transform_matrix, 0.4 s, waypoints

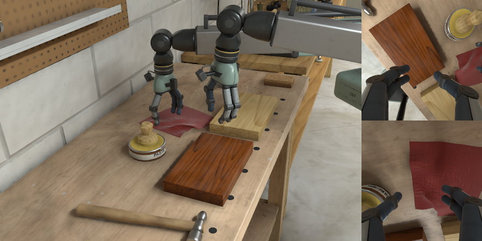R 667 -448 51, 2 1 -100, -84 -54 -2, 80, tips 0 -49 146, 12 48 147, -12 48 147. L 590 -215 154, 11 -7 -99, 17 -98 8, 48, tips 0 33 146, 12 -32 147, -12 -32 147. Camera 969 613 615, -28 -84 -47, -94 34 -5
right matrix: 0.540 -0.841 0.018 0.667 -0.841 -0.540 0.010 -0.448 0.001 -0.021 -1.000 0.051; gripper: 0.080; thumb: 0.000 -0.049 0.146; index: 0.012 0.048 0.147; middle: -0.012 0.048 0.147
left matrix: 0.979 0.170 0.114 0.590 0.178 -0.982 -0.066 -0.215 0.100 0.084 -0.991 0.154; gripper: 0.048; thumb: 0.000 0.033 0.146; index: 0.012 -0.032 0.147; middle: -0.012 -0.032 0.147

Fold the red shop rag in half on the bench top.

right matrix: 0.515 -0.857 0.005 0.645 -0.857 -0.515 0.004 -0.442 -0.001 -0.007 -1.000 0.050; gripper: 0.082; thumb: 0.000 -0.050 0.146; index: 0.012 0.049 0.147; middle: -0.012 0.049 0.146
left matrix: 0.979 0.170 0.114 0.591 0.178 -0.982 -0.066 -0.215 0.100 0.084 -0.991 0.154
